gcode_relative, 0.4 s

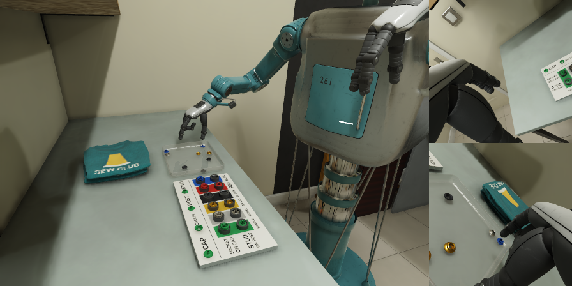R 432 -363 56, 21 0 -98, 98 -3 21, 54, tips 15 0 125, 15 94 126, 6 43 74. L 398 222 350, 0 0 -100, -100 0 0, 96, tips 15 12 123, 21 -106 124, 4 -106 125. Base. Camera 866 431 429, -51 -76 -41, -83 56 0

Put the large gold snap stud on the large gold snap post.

T1 G91 G1 X0.4 Y5.9 Z-15.0 A0.0 B0.0 C0.0 S53.8
